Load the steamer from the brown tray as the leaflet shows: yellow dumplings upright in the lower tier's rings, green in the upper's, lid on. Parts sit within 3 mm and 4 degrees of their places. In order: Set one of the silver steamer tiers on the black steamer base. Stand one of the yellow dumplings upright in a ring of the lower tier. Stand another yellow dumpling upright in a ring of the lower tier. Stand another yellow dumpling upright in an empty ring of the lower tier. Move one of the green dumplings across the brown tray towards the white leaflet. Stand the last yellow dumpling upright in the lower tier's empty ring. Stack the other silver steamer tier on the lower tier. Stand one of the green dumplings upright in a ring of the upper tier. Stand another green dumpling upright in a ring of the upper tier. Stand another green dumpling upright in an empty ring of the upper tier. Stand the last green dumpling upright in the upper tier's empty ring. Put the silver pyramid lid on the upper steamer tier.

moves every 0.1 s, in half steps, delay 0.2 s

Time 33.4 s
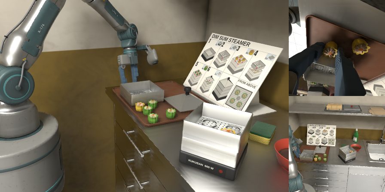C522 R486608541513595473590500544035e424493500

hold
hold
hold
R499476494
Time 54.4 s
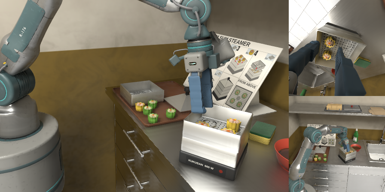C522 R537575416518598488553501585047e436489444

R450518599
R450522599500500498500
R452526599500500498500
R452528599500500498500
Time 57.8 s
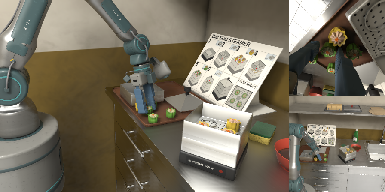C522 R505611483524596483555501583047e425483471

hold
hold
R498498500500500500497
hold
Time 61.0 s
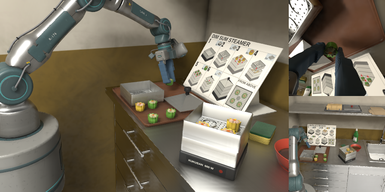C522 R531602544524596483556501583033e444507501

R500498498
R500498498
R500508498
R499528496
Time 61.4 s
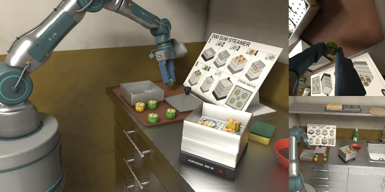C522 R531602544524596483555501583033e444507501

R499540496
R500538498
R498524498500500500508
R498510498
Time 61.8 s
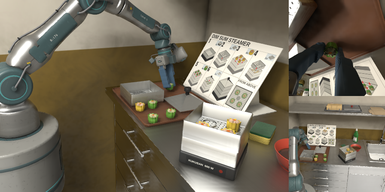C522 R531609543524596483555501583033e445509502

hold
hold
R500496500502500500506
R500498502
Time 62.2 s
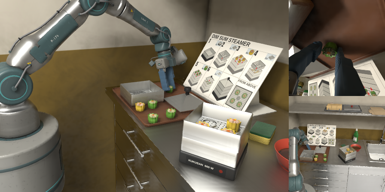C522 R531611543524596483555501583041e446510503

R500498502
hold
hold
hold
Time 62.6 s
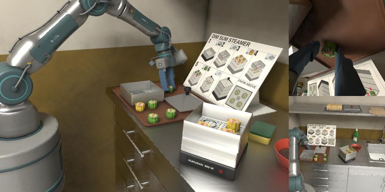C522 R531611544524596484555500583047e446510503

hold
hold
R499496496
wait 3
R500476498
R497452497
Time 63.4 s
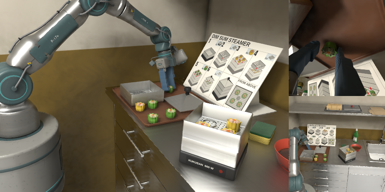C522 R531611544524596484555500583047e446510503

R493438487500504500500
R487442476500512500500
R476450456500524502500
R463460436501532504500
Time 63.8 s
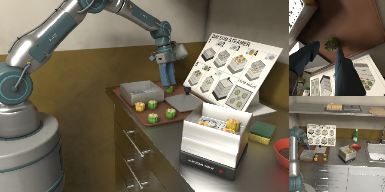C522 R531604543524596483556500583047e444507501

R459468427503536503500
R457474425502538502500
R457482425500538502500
R457486427500538502500
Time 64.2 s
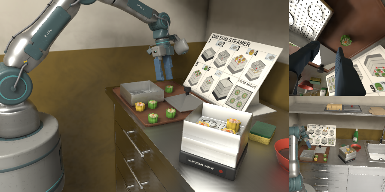C522 R525595532519596480572500569047e439499494

R459490427503538503500
R457492427503538503500
R457496427502538502500
R458500429500538502500
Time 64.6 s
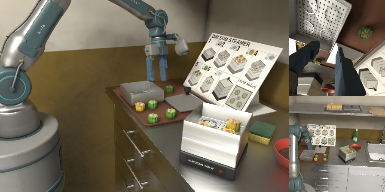C522 R516592516512597478589500546047e433492486

R459504427500538502500
R459508427502538502500
R458508429502538502500
R459510433502536502500
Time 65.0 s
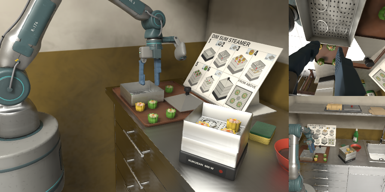C522 R508593501504597477598500519047e429487479

R468510446502528500500
R477506460500520500500
R485502479500512500500
hold
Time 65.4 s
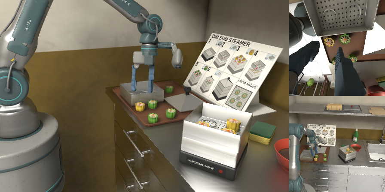C522 R499595486498598479600500492047e424483471

hold
hold
hold
R498498500
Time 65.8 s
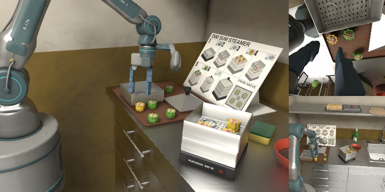C522 R498596485497598479599500489047e424483471

hold
R498498502
hold
R498498500
hold
R498502498
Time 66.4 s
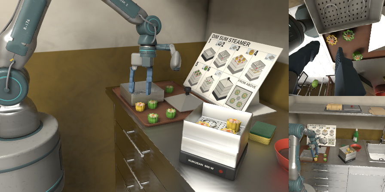C522 R498596485497598479599500489047e424483471

R498520500
R498540500
R496556501
R496560501
R498544500500498500500
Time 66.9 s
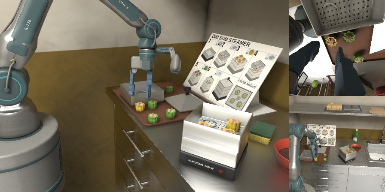C522 R498602485497598479599500489047e427485472

R498526498
R498510498500500500500
hold
hold
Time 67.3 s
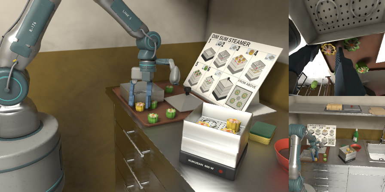C522 R498610485497598479599501490047e431487474

R498496500500500500488
hold
hold
hold
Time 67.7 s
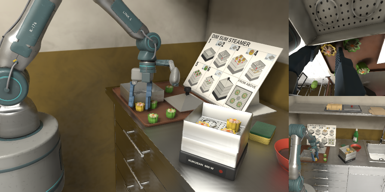C522 R498611485497598479599501489046e431487474

R498496500
R498482500
R498464498
R498454498
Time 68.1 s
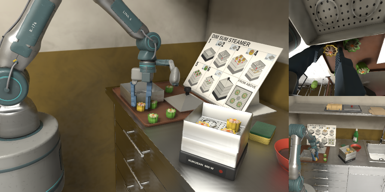C522 R498610485497598479599501489035e431487474

R498458498
R498474500
hold
hold
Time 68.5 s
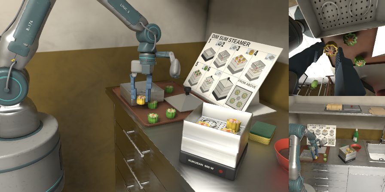C522 R498602485497598479599501489035e427485472

hold
R509484484500492500500
R523468466498484500500
R539452446496474499500
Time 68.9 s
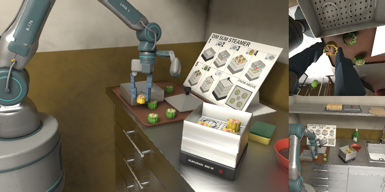C522 R498602485497598479599501490035e427485472

R551442434496466499500
R555434426496464499500
R557434424496462499500
R557436426493462497500
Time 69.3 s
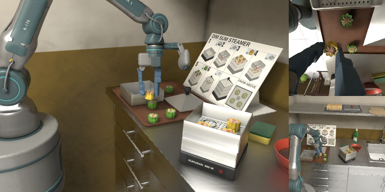C522 R509590471502597477599501514035e426483467

R558440428493462497500
R556446428495462497500
R555454426495462497500
R555462426495464497500
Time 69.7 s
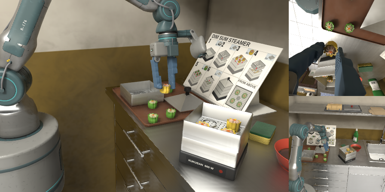C522 R521579458509596475593501538035e426483463

R558470428495464497500
R558480428495462495500
R556486428495462495500
R554498429495462495500
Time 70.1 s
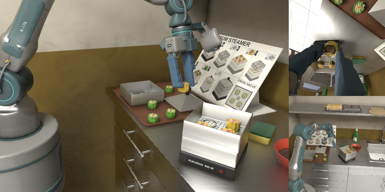C522 R535572440519596477576501565035e431486456

R553508433497464495500
R543514445497470495500
R530512461497480497500
R514506481497490497500
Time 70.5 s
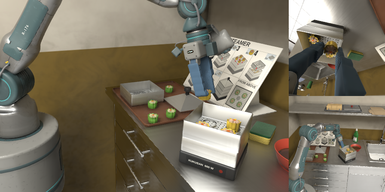C522 R546573427526595481559500581035e436489451

hold
hold
hold
hold
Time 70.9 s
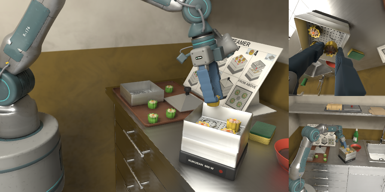C522 R549574424528594482553500585035e439490448

hold
hold
R497496503
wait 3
R496512501500498500500
R496530501
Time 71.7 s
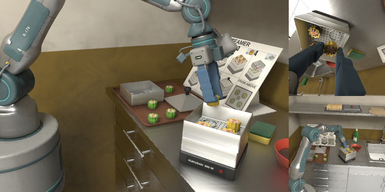C522 R549574424528594482554500584035e439490449

R496546501
R496550501
R496542501
R496530501
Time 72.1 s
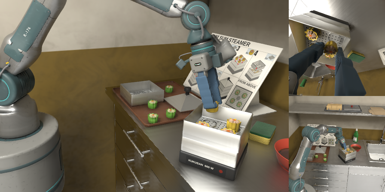C522 R549582424528594482553500585035e441492448

R496518501
R496510501
R495504503
R493502504500500502500
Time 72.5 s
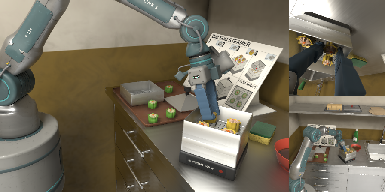C522 R549588424528594482553500585035e442493448

R495500503506500507500
R496502501509500514500
R500502500510500516500
R502502502509500514500
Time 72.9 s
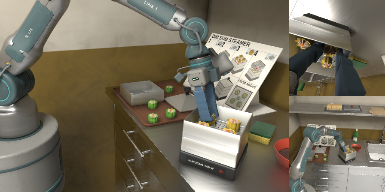C522 R548590424526595483553500585035e443493448

hold
R498498502502500502509
R498496502500500500500
R498496502
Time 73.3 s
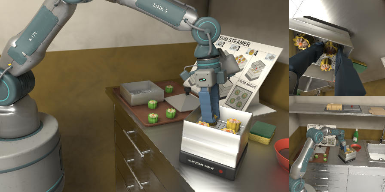C522 R549590424517598489553500585035e448498446

hold
hold
hold
hold
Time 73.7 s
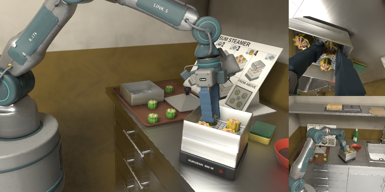C522 R549590425517598489553500585044e448498446

hold
hold
R498480500
R498462500
R497444503
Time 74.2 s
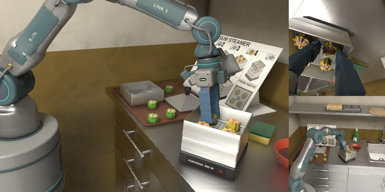C522 R549590425517598489553500585044e448498446

R497438503
R498442500
R498456500
R498474500
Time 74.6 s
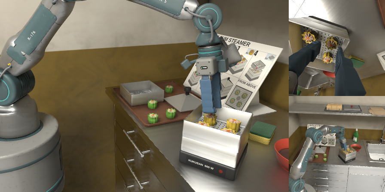C522 R549579425517598489553500585044e446496446

hold
hold
hold
R507500484499500496460
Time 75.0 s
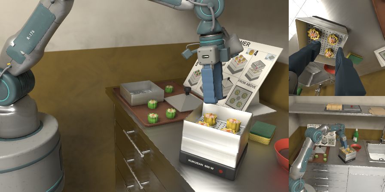C522 R549575425517598489553500585044e445495446

R519500467496500493460
R533502444494502491460
R542504431491502488460
R538504438491500488477
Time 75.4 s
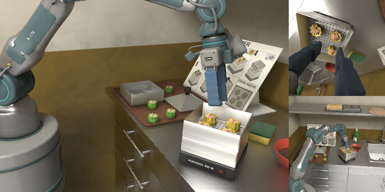C522 R552575420520597488553500585034e446496445

R525502458494500491500
R512496479
R503496493
hold
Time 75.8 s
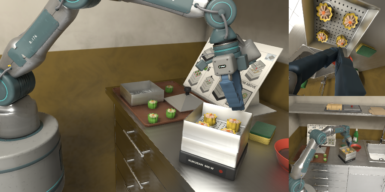C522 R560577408526595483554500584000e451501440

hold
R496510501
R498524500
R498532500
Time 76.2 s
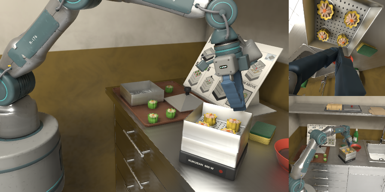C522 R560577408526595483554500584000e451501440

R496532501
R496524501500500498500
R497516503
R499506504
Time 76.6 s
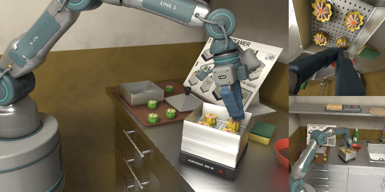C522 R560584408526595483554500584000e452502440

R499500506
R499498506
R499498506
hold
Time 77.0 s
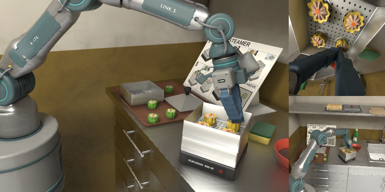C522 R560585409527595483554500584000e452502440

R498496502
R498492500
R496484501
R496474501
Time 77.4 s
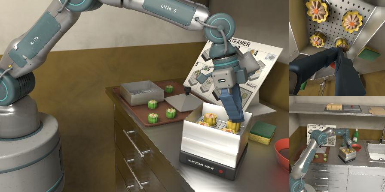C522 R561585409527595483554500584000e453503441

R497464503
R498460500
R496460501
R498472500
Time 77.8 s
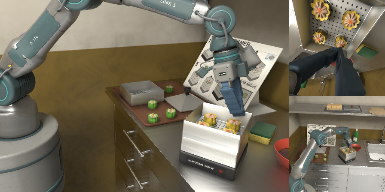C522 R561580409527595483554500584000e452502441

hold
hold
hold
R490480510500498500522
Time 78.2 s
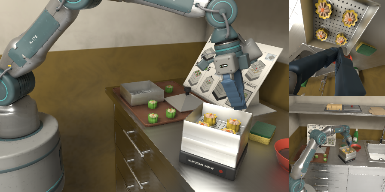C522 R561576409527595483554500584000e451501441

R483466524500494500500
R470468550500490500500
R457486573500484500500
R448500589500482500500
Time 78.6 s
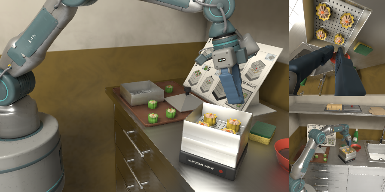C522 R558572414528595484550500587022e447497443

R443508594500480502500
R443514596500480502500
R445516596500480502500
R443516596500478502500
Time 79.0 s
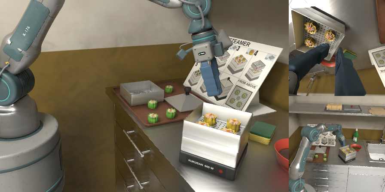C522 R548573431529595487539500592022e439490449

R443514596502478502500
R443514596502480502500
R443514596502480502500
R443514596500478502500
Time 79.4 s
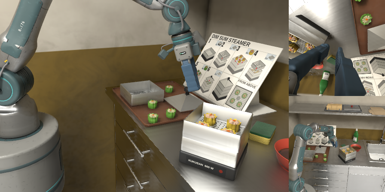C522 R535577454531595492523501597022e426483457

R445514596500478502500
R445514596502480502500
R443516596502480502500
R443516596502480502500
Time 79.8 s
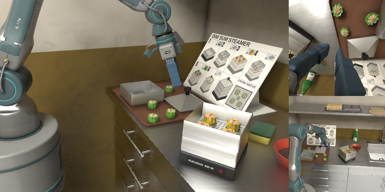C522 R524581474531595497507501600022e418480462

R443514596500478502500
R443514596500478502500
R445516596502480502500
R445516594502480502500
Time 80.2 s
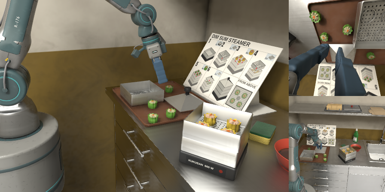C522 R512585494530595501492501600022e413478466

R445516594502478502500
R443514596502478502500
R443516596500480502500
R445514596500480502500
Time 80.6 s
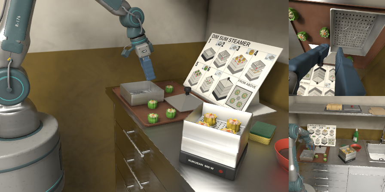C522 R502588512529595506479501598022e410478470

R448514591502480502500
R459510573502482502500
R470508552502488502500
R483504526502494502500
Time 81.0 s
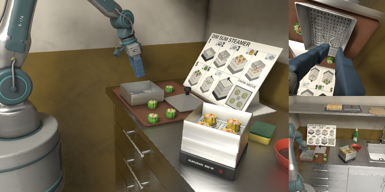C522 R490592533528596509463501593022e409479477

R493500508
hold
hold
hold
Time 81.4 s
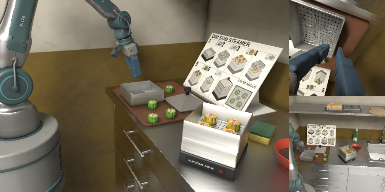C522 R488593536527596511461501592022e409479478

hold
R501496496
hold
hold
hold
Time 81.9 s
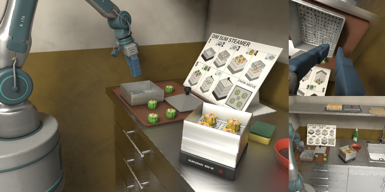C522 R488593536527596511461500592022e409479478

R498520498
R500544498
R500560498
R499560496
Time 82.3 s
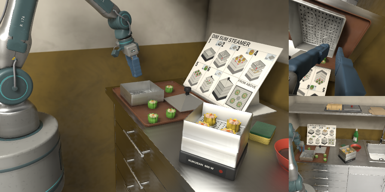C522 R488595536527596511461500592022e411480479

R499544496
R499526494
hold
hold
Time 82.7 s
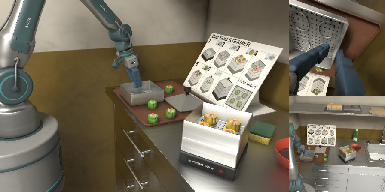C522 R488607535526596511461500592022e416483483

hold
R500498498500500500478
hold
hold
hold
